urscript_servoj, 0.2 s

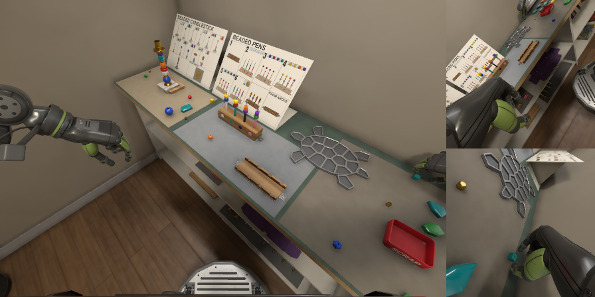R joints 75 84 -105 52 155 -44 -113, 420 -683 41, 27 -30 -92, 75 66 0, 15, tips 15 26 125, 15 68 126, 7 43 75, -10 40 66, -22 39 60. L joints 27 61 -7 116 96 -90 -33, 382 278 180, 0 1 -100, -35 94 0, 14, tips 15 -27 124, 15 -67 126, 6 -44 74, -10 -40 66, -22 -39 60. Torso joints 405. Base. Head 0 50. Camera 98 -1 568, 64 0 -77, 0 -100 0
servoj([1.3076, 1.4643, -1.8370, 0.9146, 2.7107, -0.7756, -1.9779]) # right
rq_move(215) # right
set_thumb([0.015, 0.026, 0.125]) # right
set_index([0.015, 0.068, 0.126]) # right
set_middle([0.007, 0.043, 0.075]) # right
set_ring([-0.010, 0.040, 0.066]) # right
set_little([-0.022, 0.039, 0.060]) # right
servoj([0.4756, 1.0597, -0.1257, 2.0238, 1.6785, -1.5773, -0.5769]) # left
rq_move(218) # left
set_thumb([0.015, -0.027, 0.124]) # left
set_index([0.015, -0.067, 0.126]) # left
set_middle([0.006, -0.044, 0.074]) # left
set_ring([-0.010, -0.040, 0.066]) # left
set_little([-0.022, -0.039, 0.060]) # left
set_torso([0.405])
set_base([0.000, 0.000, 0.0000])
set_head([0.0014, 0.8737])

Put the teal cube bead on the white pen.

servoj([1.2823, 1.4407, -1.8360, 0.8946, 2.7426, -0.7661, -1.9983]) # right
set_middle([0.007, 0.044, 0.075]) # right
set_little([-0.021, 0.039, 0.059]) # right
rq_move(221) # left
set_thumb([0.015, -0.026, 0.124]) # left
set_index([0.014, -0.067, 0.126]) # left
set_middle([0.006, -0.043, 0.073]) # left
set_little([-0.021, -0.039, 0.060]) # left
set_base([0.000, 0.000, 0.0002])
